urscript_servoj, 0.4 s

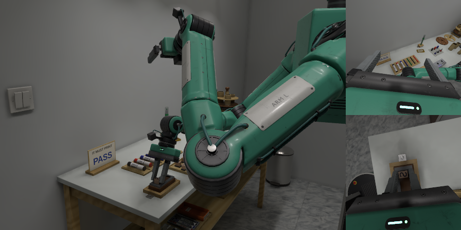R joints 38 8 -55 79 -133 71 -26, 592 81 902, 11 44 -89, 97 -25 -1, 26. L joints 49 37 -32 131 -124 69 17, 555 82 1336, 62 -68 -39, -76 -65 -6, 110. Torso joints 815. Camera 263 947 1377, 29 -93 -24, -95 -30 1
servoj([0.6614, 0.1477, -0.9674, 1.3830, -2.3242, 1.2429, -0.4543]) # right
rq_move(194) # right
servoj([0.8557, 0.6506, -0.5582, 2.2895, -2.1663, 1.2079, 0.2880]) # left
rq_move(0) # left
set_torso([0.815])

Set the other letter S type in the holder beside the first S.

servoj([0.6694, 0.1519, -0.9662, 1.3974, -2.3175, 1.2575, -0.4488]) # right
rq_move(180) # right
